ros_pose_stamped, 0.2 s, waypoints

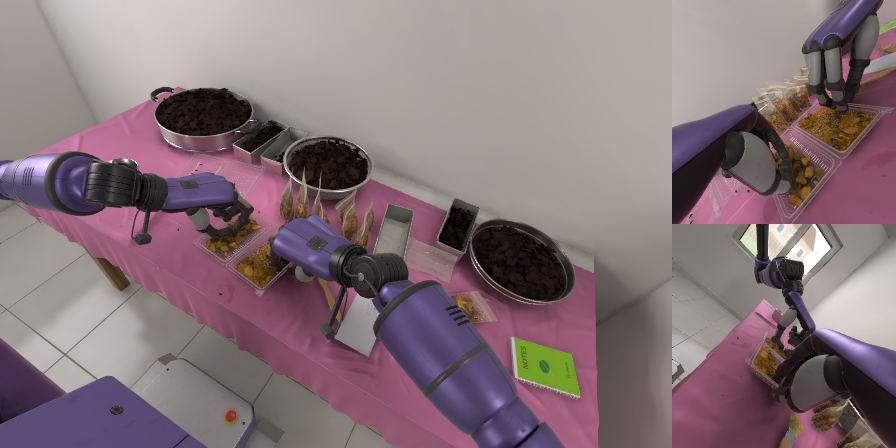R 582 -140 37, 18 34 -92, 12 93 36, 5, tips 27 66 218, 41 97 220, 10 98 219, -18 73 103, -38 71 94. L 613 70 20, 22 -16 -96, -87 41 -27, 0, tips 30 -67 196, 33 -98 198, 10 -76 130, -17 -70 115, -38 -68 104. Camera 169 -429 779, 62 25 -74, 47 -87 10
right_pose: {position: {x: 0.5819, y: -0.1400, z: 0.0366}, orientation: {x: 0.075, y: 0.978, z: 0.178, w: 0.080}}
right_gripper: {position: 0.0053}
right_thumb: {thumb_x: 0.0265, thumb_y: 0.0657, thumb_z: 0.2181}
right_index: {index_x: 0.0415, index_y: 0.0968, index_z: 0.2198}
right_middle: {middle_x: 0.0105, middle_y: 0.0976, middle_z: 0.2193}
right_ring: {ring_x: -0.0176, ring_y: 0.0728, ring_z: 0.1032}
right_little: {little_x: -0.0377, little_y: 0.0707, little_z: 0.0938}
left_pose: {position: {x: 0.6135, y: 0.0696, z: 0.0199}, orientation: {x: -0.530, y: 0.837, z: -0.129, w: 0.050}}
left_gripper: {position: 0.0000}
left_thumb: {thumb_x: 0.0296, thumb_y: -0.0671, thumb_z: 0.1960}
left_index: {index_x: 0.0325, index_y: -0.0980, index_z: 0.1984}
left_middle: {middle_x: 0.0099, middle_y: -0.0762, middle_z: 0.1301}
left_ring: {ring_x: -0.0173, ring_y: -0.0705, ring_z: 0.1152}
left_little: {little_x: -0.0375, little_y: -0.0681, little_z: 0.1040}

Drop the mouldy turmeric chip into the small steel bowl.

right_pose: {position: {x: 0.5821, y: -0.1399, z: 0.0361}, orientation: {x: 0.074, y: 0.978, z: 0.178, w: 0.080}}
right_gripper: {position: 0.0000}
right_thumb: {thumb_x: 0.0273, thumb_y: 0.0705, thumb_z: 0.2169}
right_index: {index_x: 0.0413, index_y: 0.0939, index_z: 0.2189}
right_middle: {middle_x: 0.0107, middle_y: 0.0966, middle_z: 0.2184}
right_ring: {ring_x: -0.0173, ring_y: 0.0727, ring_z: 0.1034}
right_little: {little_x: -0.0368, little_y: 0.0706, little_z: 0.0938}
left_pose: {position: {x: 0.6164, y: 0.0692, z: 0.0191}, orientation: {x: -0.530, y: 0.838, z: -0.123, w: 0.048}}
left_thumb: {thumb_x: 0.0285, thumb_y: -0.0660, thumb_z: 0.1960}
left_index: {index_x: 0.0324, index_y: -0.0980, index_z: 0.1984}
left_middle: {middle_x: 0.0097, middle_y: -0.0762, middle_z: 0.1301}
left_ring: {ring_x: -0.0171, ring_y: -0.0711, ring_z: 0.1157}
left_little: {little_x: -0.0371, little_y: -0.0676, little_z: 0.1039}
